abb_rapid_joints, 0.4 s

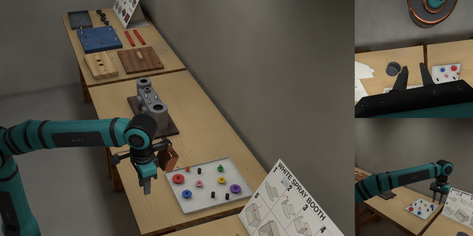R joints 40 -6 84 0 102 -40, 451 -327 1174, 0 0 -100, 0 100 0, 30. Camera 108 -1276 2167, 35 73 -58, 90 -44 0
MoveAbsJ [40.0,-6.2,83.5,0.1,102.5,-40.0], vmax, fine, tool0;
g_MoveTo 30.5;

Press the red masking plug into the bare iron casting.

MoveAbsJ [31.3,-9.3,94.1,4.3,88.0,-30.6], vmax, fine, tool0;
g_MoveTo 30.4;
